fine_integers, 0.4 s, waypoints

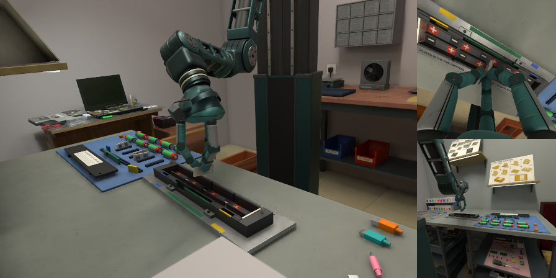R 521 115 935, 8 0 -100, -27 -96 -3, 2, tips 0 -11 153, 7 4 152, -7 4 152. Base. Camera 943 507 1161, -72 -63 -29, -64 77 -8
52142,11465,93470,-30948,4262,-1190,196,0,-1118,15319,739,427,15227,-704,407,15240,0,0,0

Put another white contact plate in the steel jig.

53920,18167,92220,-30775,3838,-2155,0,0,-261,14913,57,37,14838,75,18,14783,0,0,2
